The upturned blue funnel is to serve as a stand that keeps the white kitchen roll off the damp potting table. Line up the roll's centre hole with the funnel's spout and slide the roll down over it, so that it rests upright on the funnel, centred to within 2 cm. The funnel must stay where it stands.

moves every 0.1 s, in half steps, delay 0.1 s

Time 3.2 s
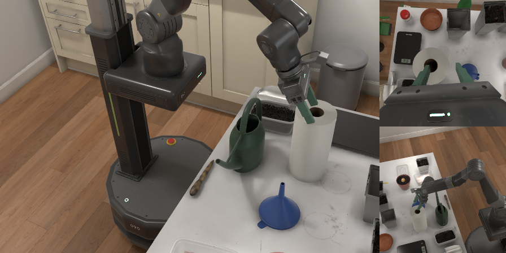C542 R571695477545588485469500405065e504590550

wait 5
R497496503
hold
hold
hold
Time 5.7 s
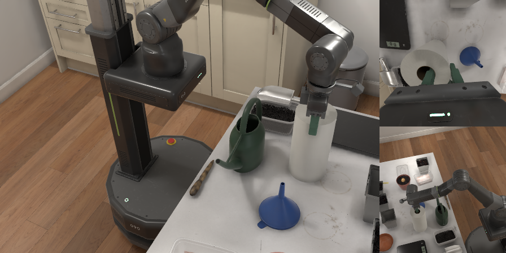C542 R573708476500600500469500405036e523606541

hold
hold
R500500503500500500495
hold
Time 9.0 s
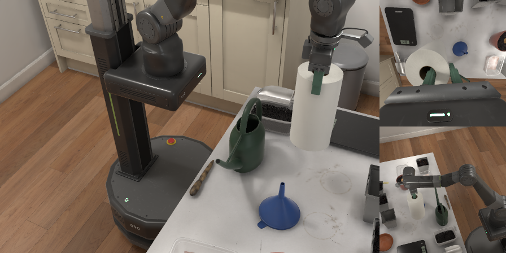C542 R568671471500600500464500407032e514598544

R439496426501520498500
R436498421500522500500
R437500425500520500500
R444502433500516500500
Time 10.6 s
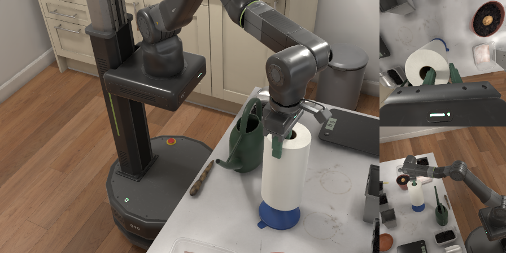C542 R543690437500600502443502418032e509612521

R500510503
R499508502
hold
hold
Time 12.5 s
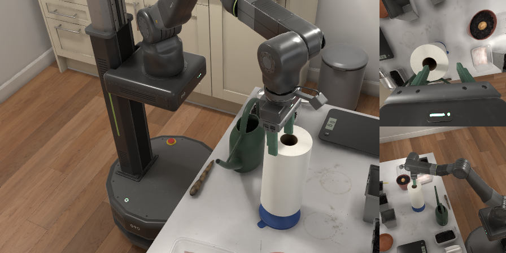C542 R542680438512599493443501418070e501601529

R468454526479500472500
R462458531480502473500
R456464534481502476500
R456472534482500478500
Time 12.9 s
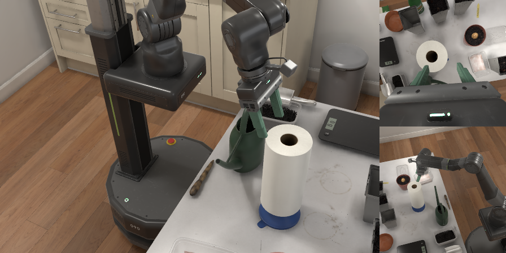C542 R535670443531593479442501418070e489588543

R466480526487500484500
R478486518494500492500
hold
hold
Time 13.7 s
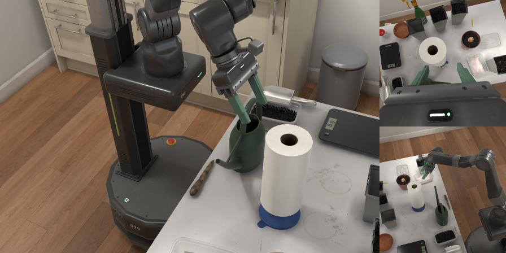C542 R529667447540587472442500418070e483584549

hold
hold
hold
hold
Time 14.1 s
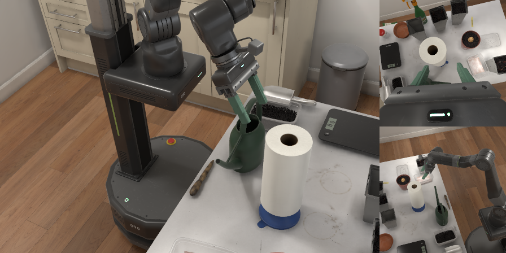C542 R529667447540587472442500418070e483584549

hold
hold
hold
hold
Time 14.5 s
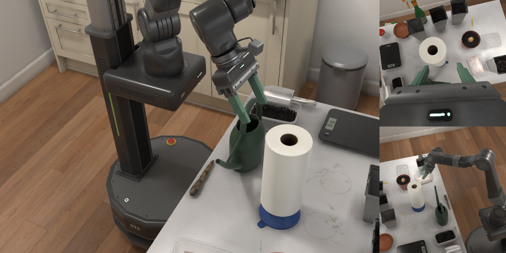C542 R529667447540587472442500418070e483584549

done
